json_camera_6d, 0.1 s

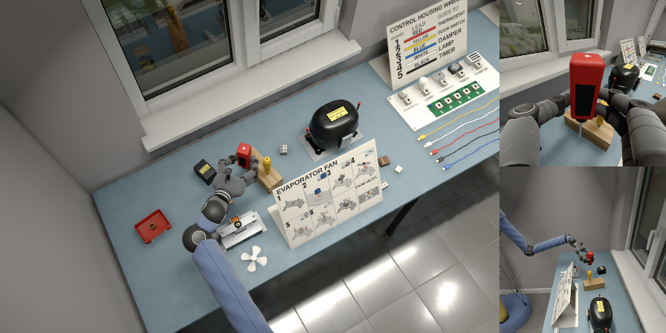R -23 -21 1554, 35 -64 69, 93 31 -19, 35, tips 0 -29 176, 15 29 178, -15 29 178. Base. Camera 1642, -4 -44 -89
{"arm": {"position": [-0.023, -0.021, 1.554], "rotation": [0.095, -0.707, -0.701, 0.933, 0.309, -0.186], "gripper": 0.035, "thumb": [0.000, -0.029, 0.176], "index": [0.015, 0.029, 0.178], "middle": [-0.015, 0.029, 0.178]}, "base": [0.000, 0.000, 0.000]}

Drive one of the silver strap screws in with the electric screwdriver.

{"arm": {"position": [-0.025, 0.024, 1.529], "rotation": [0.050, -0.711, -0.701, 0.971, 0.200, -0.133], "gripper": 0.021, "thumb": [0.000, 0.001, 0.163], "index": [0.015, 0.005, 0.169], "middle": [-0.015, 0.006, 0.170]}, "base": [0.000, 0.000, 0.000]}
